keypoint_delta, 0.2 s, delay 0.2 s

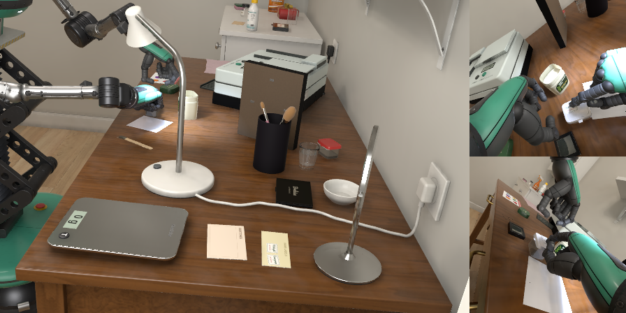R -195 513 1391, 24 86 45, 39 -51 76, 0, tips 33 78 95, 29 106 123, 5 40 64, -10 37 59, -22 38 55. L -182 454 1487, 3 99 -11, -100 4 5, 17, tips 17 -24 106, 17 -70 108, 7 -43 74, -10 -40 66, -22 -39 59. Base. Camera 529, 4 41 91, 100 -9 0

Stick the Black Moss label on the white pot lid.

R501500501498500497498500498t500500500i500496500m500500500r500500500l500500500 L500500500496500500505500499t500500500i500500500m500500499r500500500l500500499 B500500500
